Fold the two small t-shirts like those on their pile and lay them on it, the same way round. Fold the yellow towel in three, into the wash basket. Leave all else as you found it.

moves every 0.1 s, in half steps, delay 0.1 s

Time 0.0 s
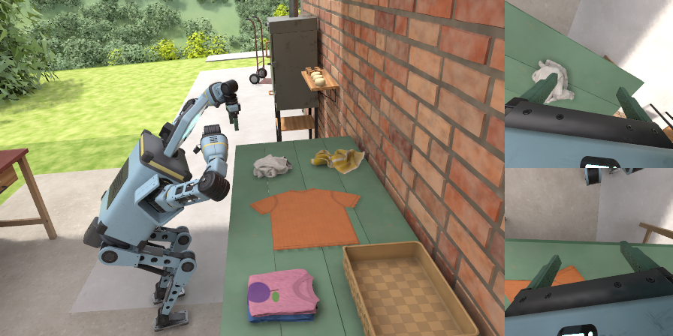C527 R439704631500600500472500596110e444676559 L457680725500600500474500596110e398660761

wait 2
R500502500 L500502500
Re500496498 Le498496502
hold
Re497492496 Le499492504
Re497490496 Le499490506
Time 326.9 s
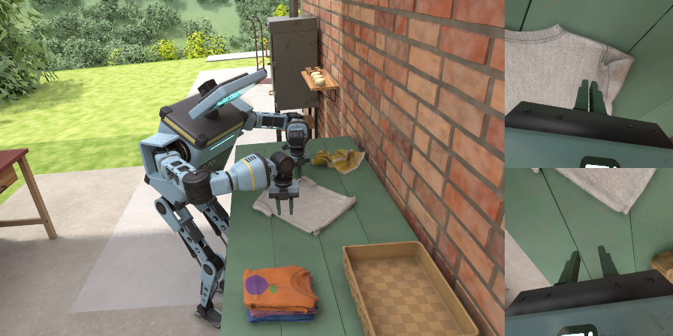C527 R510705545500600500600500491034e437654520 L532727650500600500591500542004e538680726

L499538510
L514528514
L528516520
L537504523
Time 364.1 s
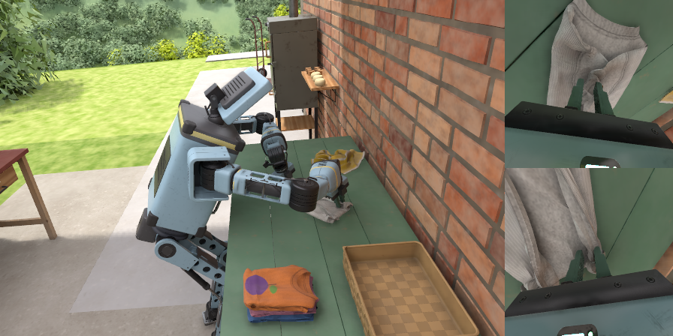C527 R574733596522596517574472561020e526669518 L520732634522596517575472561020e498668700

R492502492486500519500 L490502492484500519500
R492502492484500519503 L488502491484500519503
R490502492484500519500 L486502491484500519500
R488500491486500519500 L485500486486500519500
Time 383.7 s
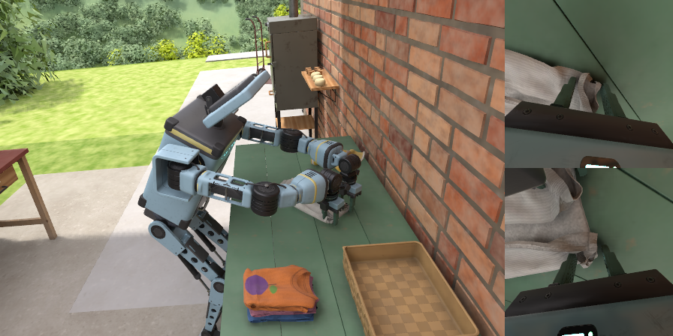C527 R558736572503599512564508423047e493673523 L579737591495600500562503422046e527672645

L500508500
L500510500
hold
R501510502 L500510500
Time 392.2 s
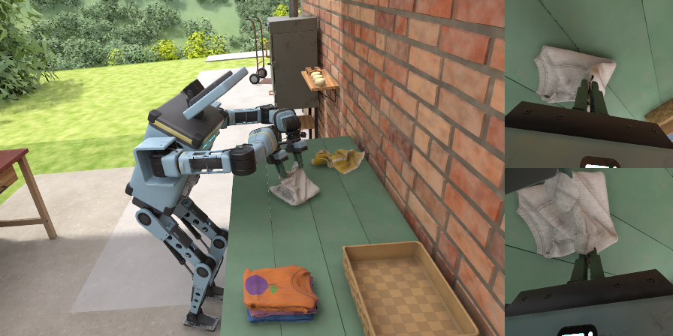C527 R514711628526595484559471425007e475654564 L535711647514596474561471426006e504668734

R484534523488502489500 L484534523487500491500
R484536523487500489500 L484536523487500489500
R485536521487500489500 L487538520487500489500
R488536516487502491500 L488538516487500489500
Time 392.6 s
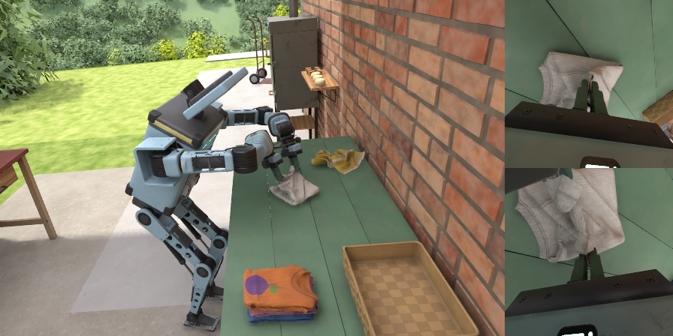C527 R510718633533591475556460427007e476656572 L532718652521592466558460429006e498673744

R489540513489502491500 L487540514489500491500
R491540511489500491500 L489540512490500493500
R492532509491500492500 L494534508491500492500
R495524505495500495500 L497524505494500493500
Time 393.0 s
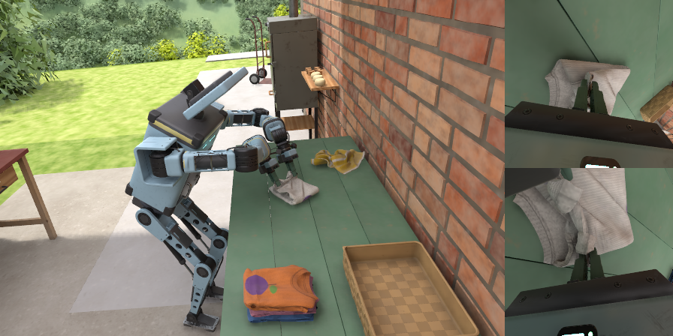C527 R508727636539586467552450431006e477660580 L529727655527587458555450433006e492678752

L499512502
R500504500
hold
R500500500
hold
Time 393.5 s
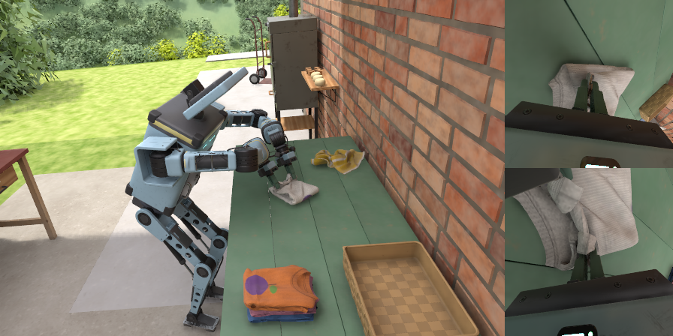C527 R507730637541584465551447432006e477662582 L528730656529585456554447434006e490680754

hold
L502500499
hold
hold
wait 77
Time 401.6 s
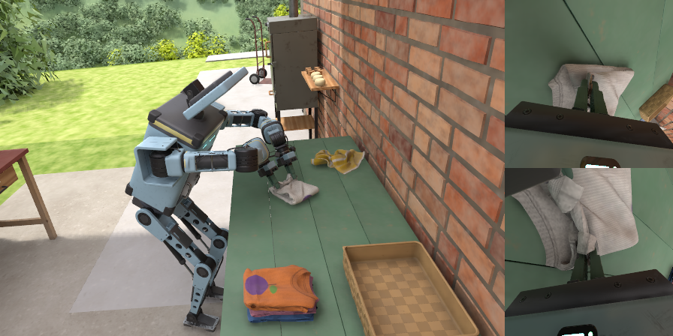C527 R507730637541584465551447432006e477662582 L529730655529585456554447434006e490680754

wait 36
R495500505 L497500505
R493502510 L493502510
R488502516 L488502516
R488502516501502502507 L486502516503500503507
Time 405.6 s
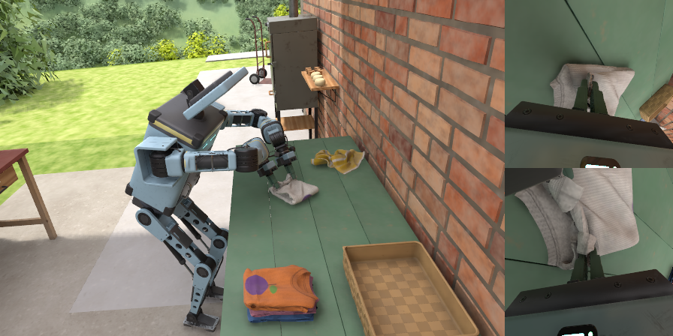C527 R506730638541584465551447432006e477662583 L528730656529585456554447434006e489679755

R491502513509500508500 L489502513509500508500
R494504508516498512506 L492502509514500513506e515486487
R493502506518498513500 L495500505516500514500
R493502506516500514503 L493500506518500513503
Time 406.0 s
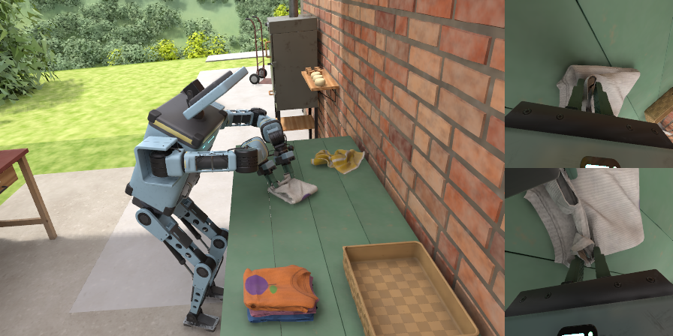C527 R504730641538587469553452430019e476663583 L526731659526588459556452432019e490678755

R494502508517500516500 L492502509519500515500
R493502510519498515504 L494500510519500515504
R493500510518498513500 L493500510519500515500
R493500510518498513504 L490500509518502513504
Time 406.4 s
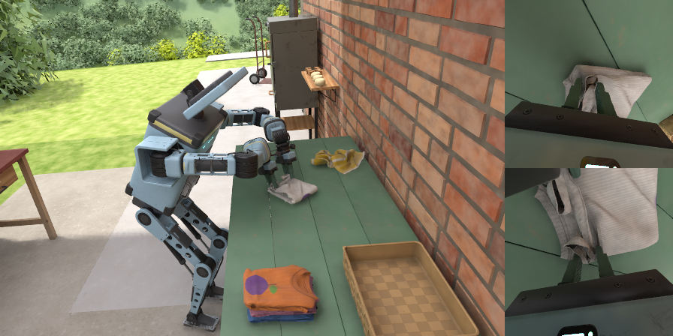C527 R503731643526595483558470424026e476666577 L524731661514595473561470426026e494676750

R493502510518500513500 L491502511516502514500
R489502513519500515500 L491500511516500514500
R487500514519498515500 L490500515518500513500
R486498516518498513500 L486498516519500515500
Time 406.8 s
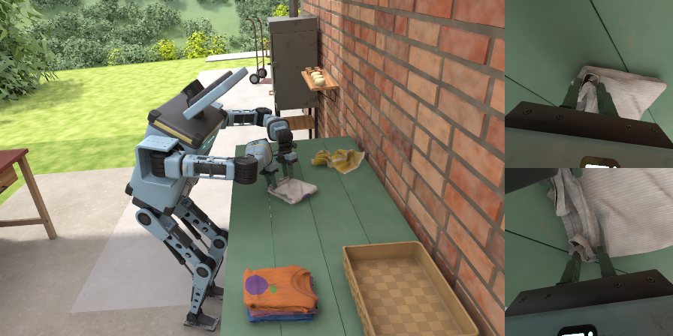C527 R501731645516599496561487422030e475669572 L522731664504599486562487423030e497675745

R485500519516500514500 L485498519519500515500
R483500521516498514500 L483498519516500514500
R487498518513498511500 L487500518513500511500
R489498513510500507500 L489498513510500507500
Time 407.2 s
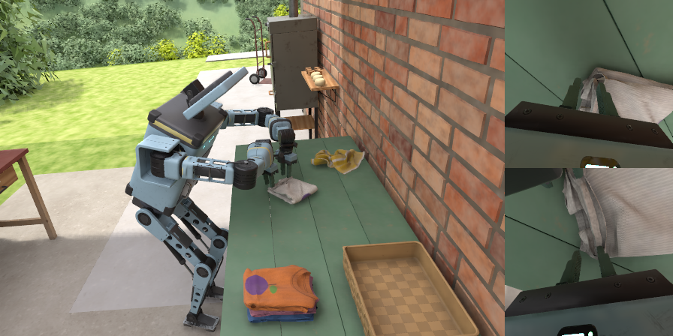C527 R497731649505599509562504422030e474673570 L519730667493600499563504422030e499674742

R494500508505500505500 L494498508505500505500
R499500502502500501500
hold
hold
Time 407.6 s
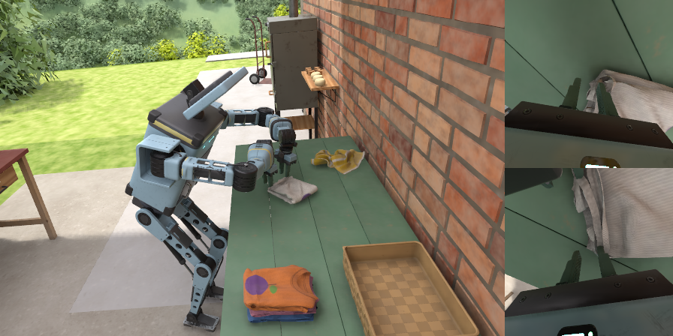C527 R496730651502599514562510423030e474674569 L517730670489599504562510423030e500674741

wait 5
R500498500 L500498500
R500482500 L500482500499502498500
R501464498498500499500 L501464498
R502452493497500497500 L502452493497500497500
R507448488497500497503 L507450488497500497503
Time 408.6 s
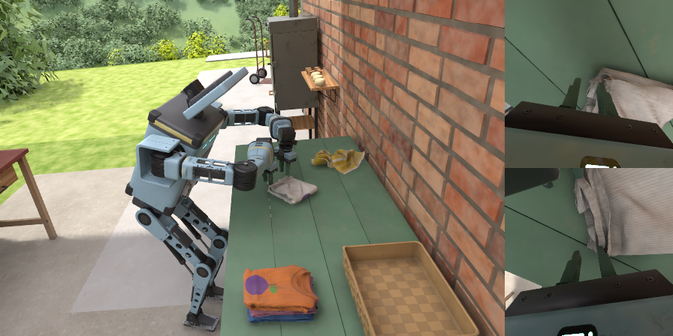C527 R496726651502599514562509422030e474672569 L518726669490599504562509422030e500672741

R521454473498500499500 L520454474e516476475
R534466457498500501503 L534466457500500500503e524478454
R546474441 L546474441
R552480433500500500503 L552480433
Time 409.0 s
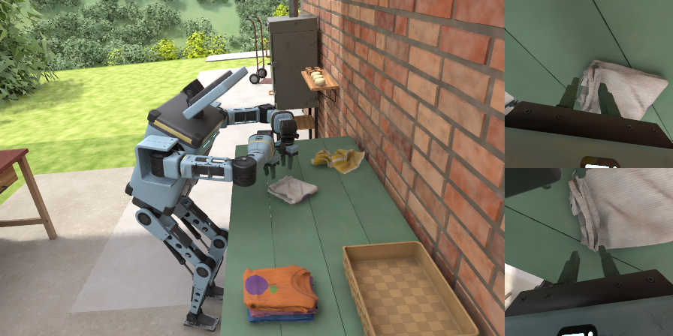C527 R500717645504599512563507422036e474666565 L522717664492600502562507422036e503667736

R554486433 L552484433
R550492436 L550492436500500500505
R547498439502500501500 L548498441502500501500
R548502441503500503505 L546502443503500503503
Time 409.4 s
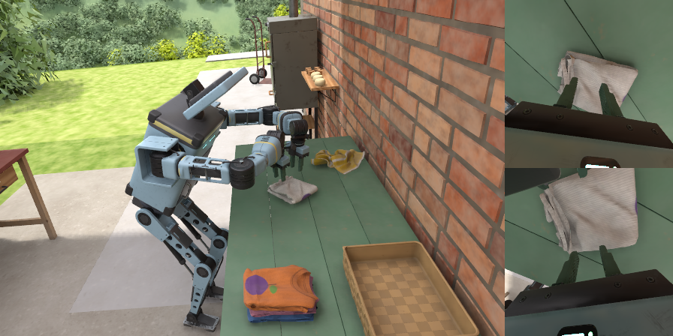C527 R512714631504599512563507422039e473664557 L533714650491600503562508422041e509666719

R548508441503500503500 L548506441502500501500
R544510444503500503500 L546510443504500501500
R536510452503500503500 L537510454
R526508468502500501500 L526508466502500499500
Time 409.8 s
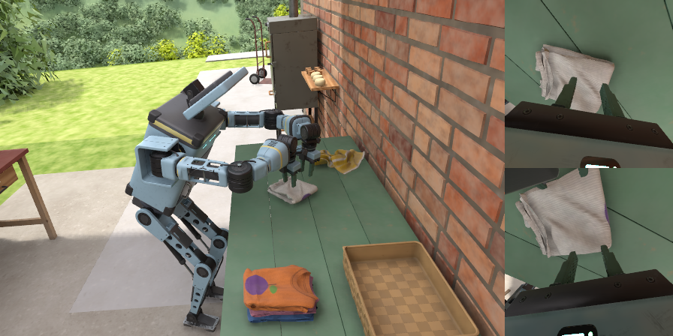C527 R522715619501599515562511423044e471665552 L543715637489599506562512422044e510665700

R512506484 L514506484500500500500
hold
hold
hold
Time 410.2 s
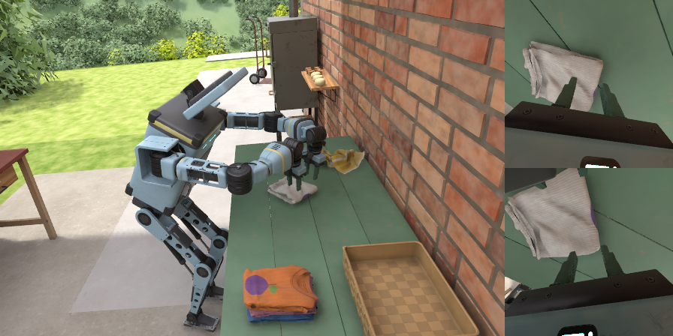C527 R525716614500599516562512423044e470666551 L547716633488599507562513422044e509665693

R502506499 L504508499
R503514497 L506516498
R503524495 L508524498
R503530495 L509528495
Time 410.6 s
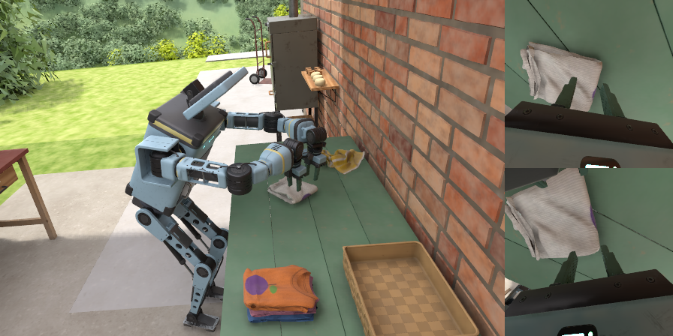C527 R525717614500599516562512423044e470667551 L547717632489599506562512422044e509665692

R503532495 L509532495
R503532495 L508532498e498508492
R501534498 L504534499e498508494
R502534499 L501532498
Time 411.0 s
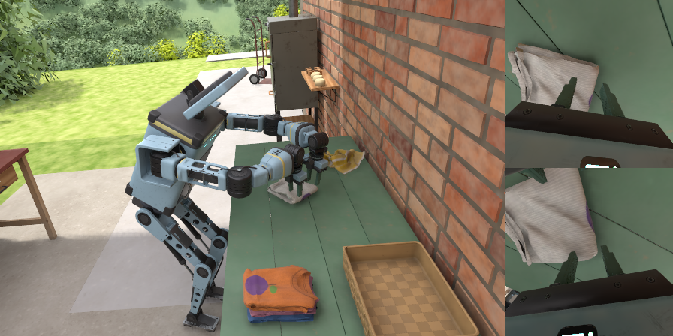C527 R526724613500599516562512423044e470670551 L549724632488599507562512422044e509668690

R502534501 L499532498
R500532500 L500532500
R500526500 L500526500
R501518502 L498520501
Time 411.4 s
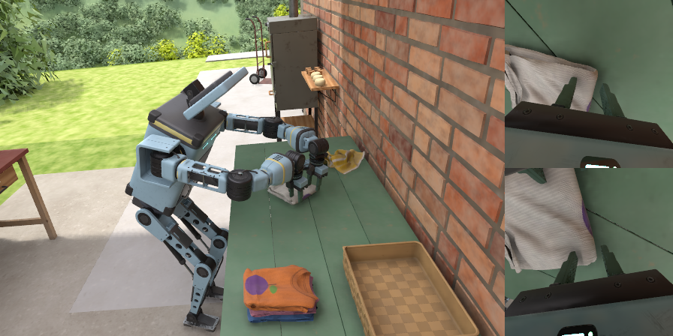C527 R526731613500599516562512423044e469674552 L549731631488599506562512422044e508671689

R501510502 L500510500
hold
L500500500
hold
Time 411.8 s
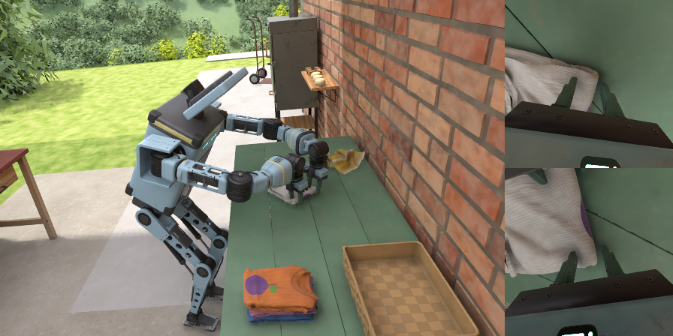C527 R527734613500599516562512423044e469675552 L549734631489599506562512422044e508672688

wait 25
R500502500
R500504500 L500504500
R500506500 L500508500
R500508500 L500508500
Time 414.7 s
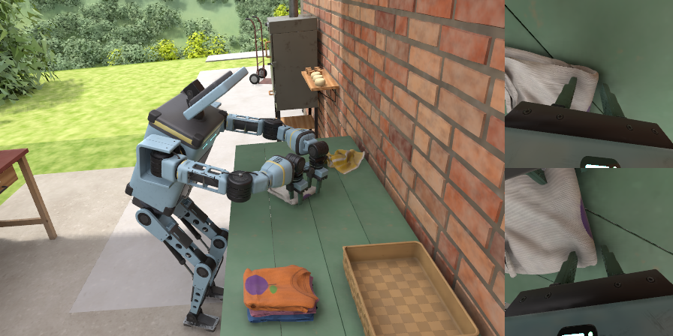C527 R526734613500599516562512423044e469675552 L549734631489599506562512422044e508672689

R502508501 L500508500
R502508501 L500508500
R500508500 L500508500
L500508500
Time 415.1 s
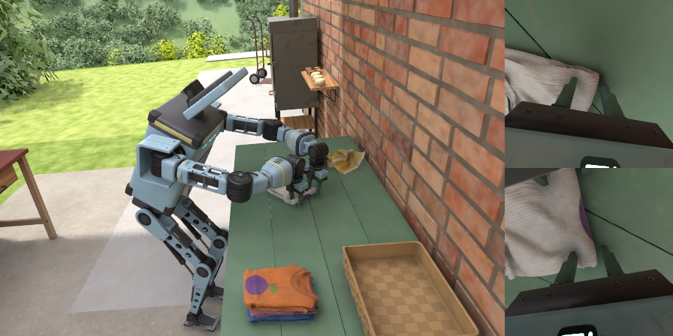C527 R527735613500599516562512423044e469676553 L549736631489599506562512422044e508673688

L500510500
R502508499
R500508500500498500497 L501506502500500500497
L501508502
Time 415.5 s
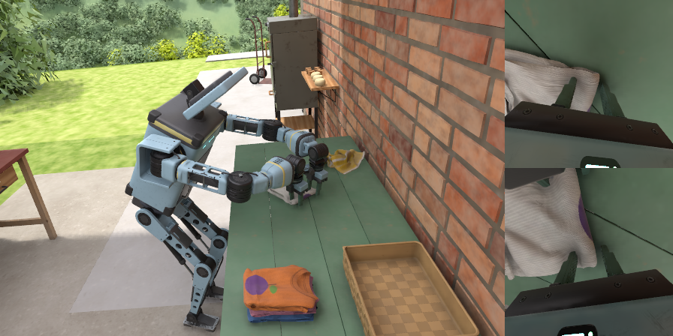C527 R527736613500599516562513423044e469676553 L549737631489599506562512422044e507674688

R501508502499500498495 L499508502500500500495
R501508502
R500508500498500501495 L501508502498500501493
R499510502498500501500 L499508502
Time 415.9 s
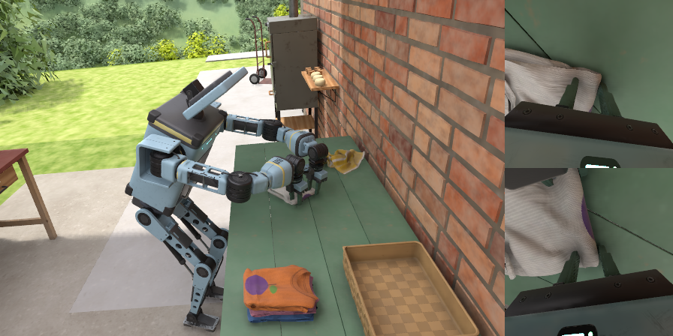C527 R526736614501599517563513423037e469676553 L548737632488599507562513422037e507674688

R499510502498500499493 L499510504500500500495
L499510504
R500510500500502500496 L499508502500500500495
L499508502
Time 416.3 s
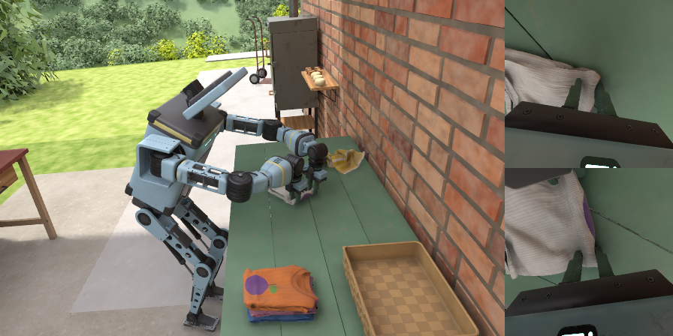C527 R526736615501599516563512423025e469676553 L548737632488599507562513422026e508674689

R500510500500500500495 L499510502498500499494
R498508501 L499510502
R498510501498500499494 L499508504500500500494
R499510502 L499508504
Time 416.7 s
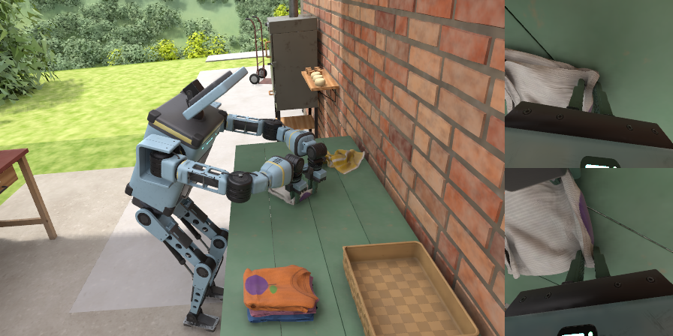C527 R526735615500599517563513423018e469676553 L548737633489599506562512422017e508674691

R497510503500500500495 L499510504500500500495
R497510503 L497510505
R499510502500500500497 L497510503501500502496
R497510503 L497508505
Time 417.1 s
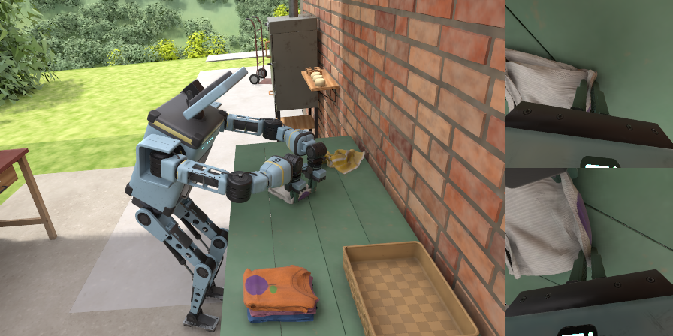C527 R525735615501599517563512423009e469676553 L547736634489599506562512422009e508674692

R497510503
R497510503499500502500 L497510505
hold
R497508503 L497508505500500500500
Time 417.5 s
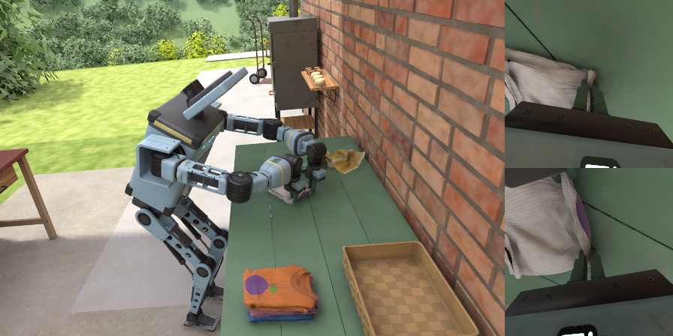C527 R525735616501599516563512423008e469676553 L547736634489599506562512422007e508674693

L499508502
R499510502
hold
hold
hold
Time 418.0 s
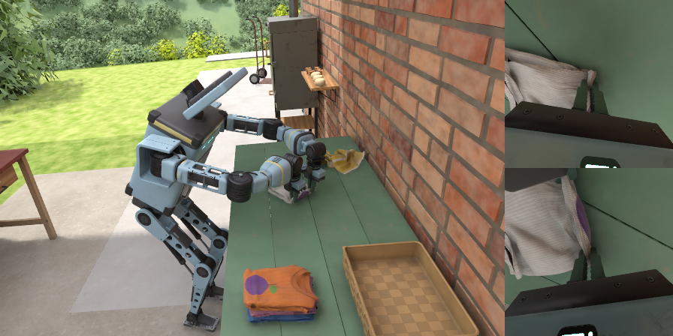C527 R525735616501599516563512423008e469676553 L547736634489599506562512422007e508674693

hold
R496492501500500500500 L499492504498500501500
R497476503498500499500 L497474505498500499500
R493458506495500497500 L496454507495500497500
R490444509495500495500 L494440508495500495500
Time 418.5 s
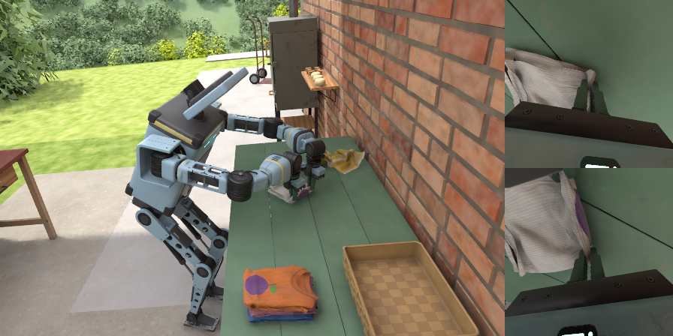C527 R524732616502599514563510423008e470675553 L546733635490599505562511422007e509673695

R489438512495500495500 L491434513495500495500
R489438513495500495500 L489436513493500496500
R488440516495502495500 L488440516493500496500
R485442519493502496500 L487440518493500496500e502472543
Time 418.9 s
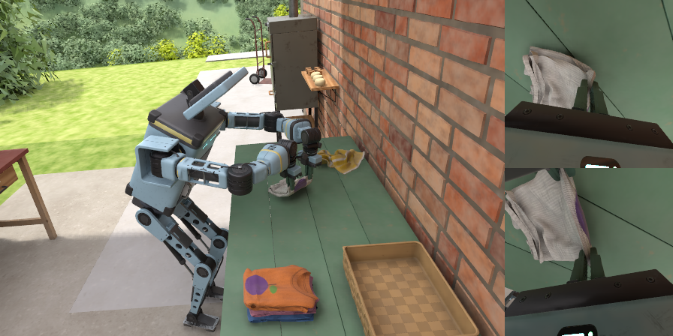C527 R522720619505599511563505423008e471668553 L545721637493600501562505422007e510669703

R481442522493500496500 L483440521493500496500
R482442524492500494500 L480442524492500494500
R480442526492500494500 L479444527492500494500
R479444529492500494500 L479446527492500494500
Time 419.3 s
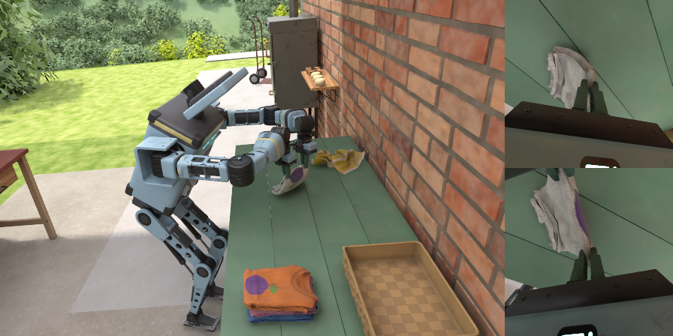C527 R518708623509599506562499422008e472660555 L541708641497600495562498422007e510663713

R476446532492500494500 L476448532493500496500
R473448537493500496500 L472450535495500495500
R472450535493502496500 L472448535495500495500
R475448530492502494500 L477448529493500496500e489476541
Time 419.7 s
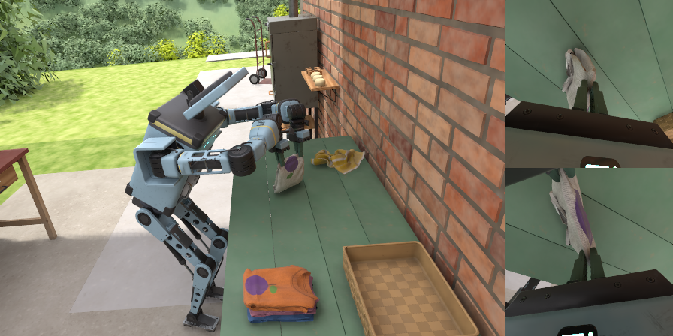C527 R512694631514599499562491422008e474652561 L535694649502599489562490422007e508660724

R483442521491500492500 L485444521490500494500
R491438513491500492500 L489438512490500493500
R495436505491500490500e491434519 L493436506488500493500
R497438503490500488500e486426516 L497438503488498493500
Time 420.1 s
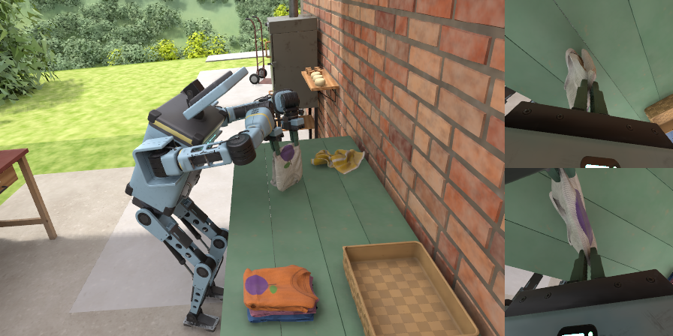C527 R509682635520598493561482423008e474643566 L532682653507598482562482423007e506655732

R500448500491494490500e486444508 L501448502490492493500
R503460497493488491500e490468501 L501460498491486492500
R509466489495484491500e491480490 L506468492493484491500
R513468486495482491500e493484490 L509468487493484491500
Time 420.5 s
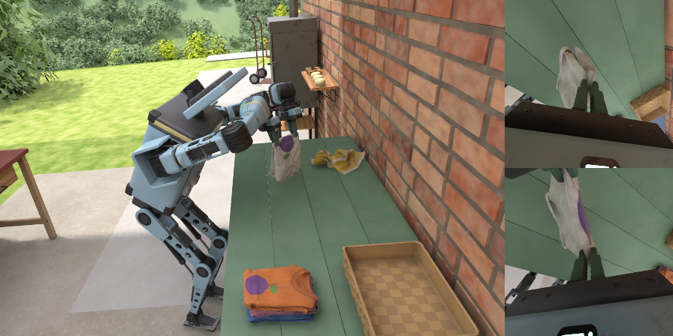C527 R509671635528595489563473428008e471631568 L532671653514596476566472430007e504651734

R517468481495484491500e494490485 L510468485493484491500
R520470476493484491500e490486480 L513470482493482491500
R525472470493482491500e489488476 L516472477494482493500
R530472467495482491500 L520472474493482491500
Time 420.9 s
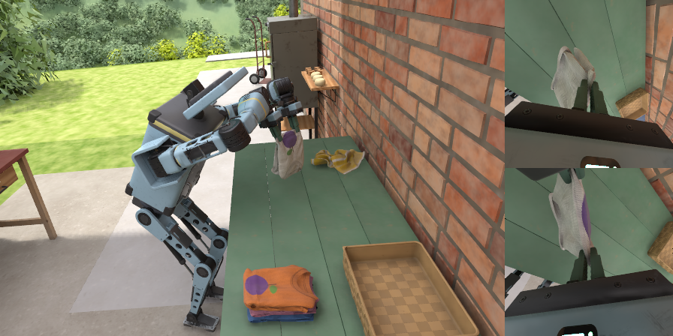C527 R513664630536593489570466438008e469628565 L535665650523594474572465440007e505648732

R534476459495484491500 L522476469493482491500
R539476456495484491500 L524476466493482491500
R542478451495484491500 L527478463493482491500
R547480445493484491500 L530480458493482491500
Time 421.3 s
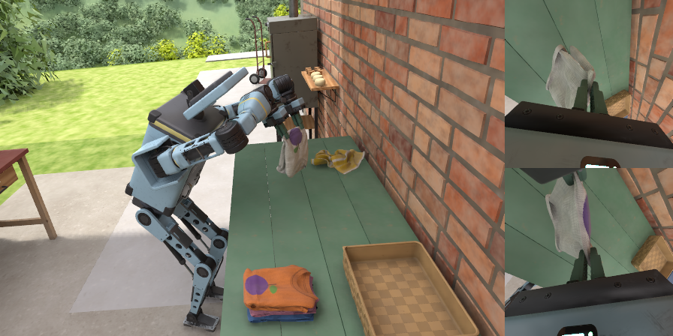C527 R521659621543590491575459448008e467627559 L539659643532591473577458452007e506644726

R550484442493482491500 L532484453493482491500
R555486439495482491500 L536484450493482491500
R557488432495484491500 L539486445493482491500
R562490426495484491500 L542490442495482491500e502480441
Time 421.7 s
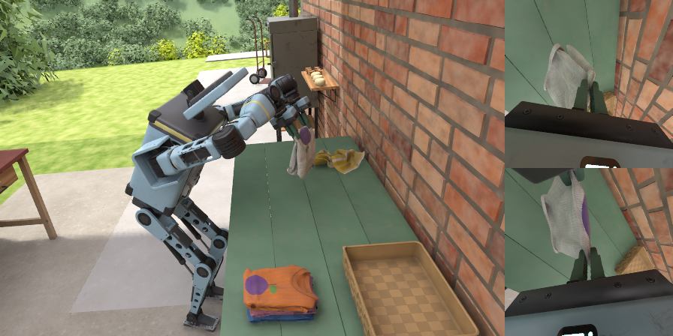C527 R533656609549587494578453459007e465628551 L547655633541587474580452464007e508642716

R565492423493482491500 L543492440495482491500
R567494423493484491500 L543492440493482491500
R556498434495486491500 L537498448494486493500
R542498451496490493500 L529498463496490495500
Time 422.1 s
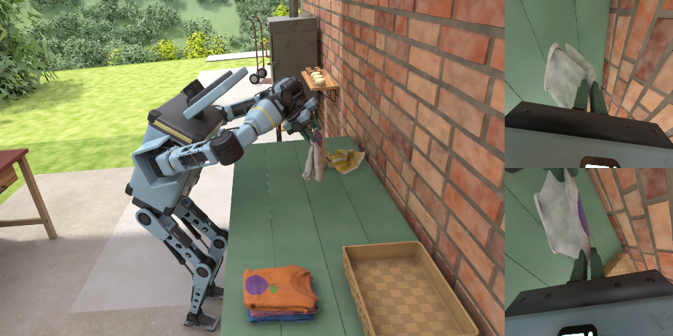C527 R547654592555583497579447471007e463631545 L556654620549584477581446477007e508638702

R522498475 L515498481497494497500
hold
hold
hold
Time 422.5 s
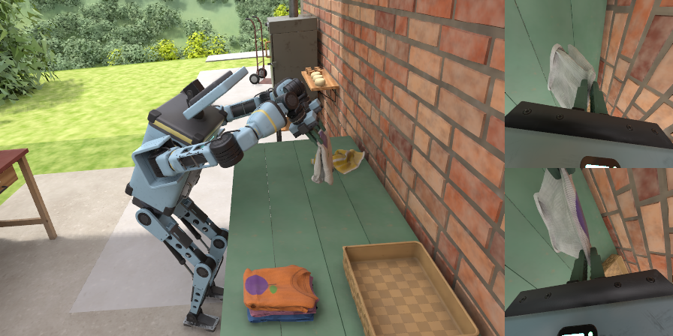C527 R551654588557582498579444474007e463633543 L559654616551583477581445480007e508638696

R499500498
hold
hold
hold
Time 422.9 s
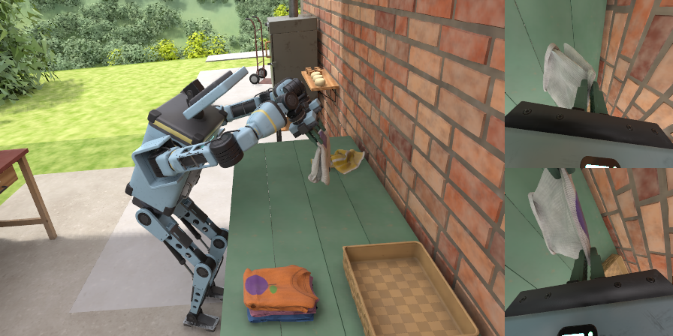C527 R551654588557582498579444474007e463633543 L559654616551583477581445480007e508638696

hold
hold
hold
hold
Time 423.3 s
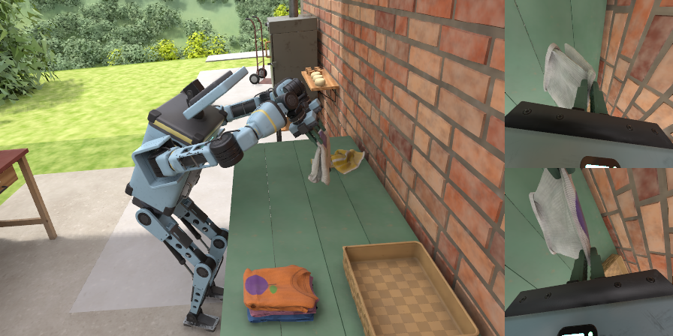C527 R551654588557582498579444474007e463633543 L559654616551583477581445480007e508638696

hold
hold
hold
hold
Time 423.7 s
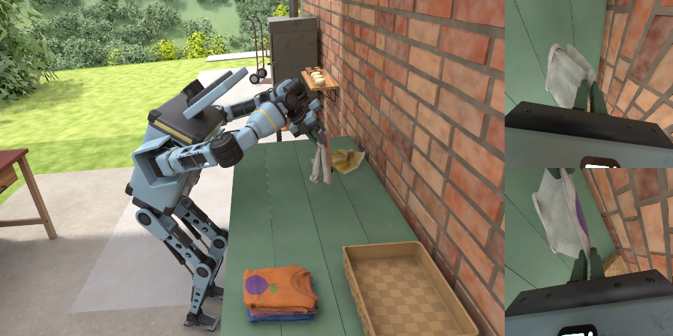C527 R551654588557582498579444474007e463633543 L559654616551583477581445480007e508638696

hold
hold
hold
hold
